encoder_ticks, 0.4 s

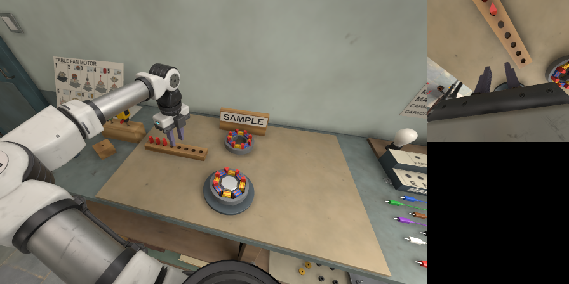R joints -83 108 87 100 71 90 -83, 669 259 138, 0 0 -100, 91 -41 0, 30. Torso joints 604. Base. Head 14 43. Camera 251 20 552, 71 18 -68, 24 -97 0
1100,3282,3034,3186,2860,3070,1103,30,604,0,0,2048,2208,2532

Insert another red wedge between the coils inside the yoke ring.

1175,3263,3106,2975,2884,3065,1027,30,604,0,0,2048,2207,2532
